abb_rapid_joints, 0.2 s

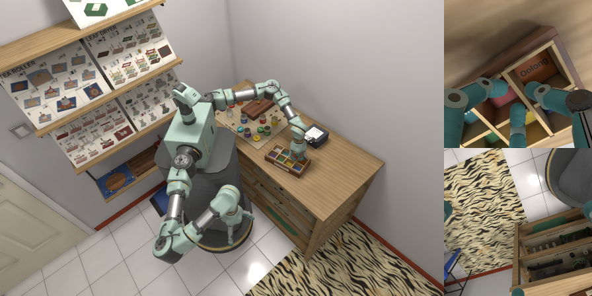R joints 92 85 -68 131 -125 137 87, 299 -400 259, 0 0 -100, 0 100 0, 142, tips 0 -82 147, 71 41 147, -71 41 147. L joints 90 27 -110 85 -111 79 3, 559 144 56, 4 -4 -100, 85 -53 6, 21, tips 0 17 147, 19 -10 146, -14 -9 146. Torso joints 349. Base. Camera 486 -814 1306, -24 60 -76, 97 21 -14
T_ROB_R: MoveAbsJ [91.9,84.8,-68.4,131.4,-125.5,136.8,87.4], vmax, fine, tool0;
T_ROB_R: g_MoveTo 142.1;
T_ROB_R: Set_thumb [0.0,-81.8,146.7];
T_ROB_R: Set_index [70.7,40.8,146.7];
T_ROB_R: Set_middle [-70.7,40.8,146.7];
T_ROB_L: MoveAbsJ [90.5,27.2,-110.0,84.9,-111.3,79.2,3.4], vmax, fine, tool0;
T_ROB_L: g_MoveTo 21.2;
T_ROB_L: Set_thumb [0.0,17.4,146.6];
T_ROB_L: Set_index [18.9,-10.4,146.4];
T_ROB_L: Set_middle [-14.3,-8.6,146.3];
Set_torso [349.3];
Set_base [0.0,0.0,0.0];

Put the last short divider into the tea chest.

T_ROB_R: MoveAbsJ [92.0,84.9,-68.4,131.4,-125.4,136.8,87.4], vmax, fine, tool0;
T_ROB_L: MoveAbsJ [93.8,30.5,-109.7,89.0,-110.3,81.7,3.9], vmax, fine, tool0;
T_ROB_L: g_MoveTo 24.0;
T_ROB_L: Set_thumb [0.0,17.3,146.6];
T_ROB_L: Set_index [22.0,-11.4,148.4];
T_ROB_L: Set_middle [-14.8,-8.9,146.5];
Set_base [0.0,0.1,0.0];
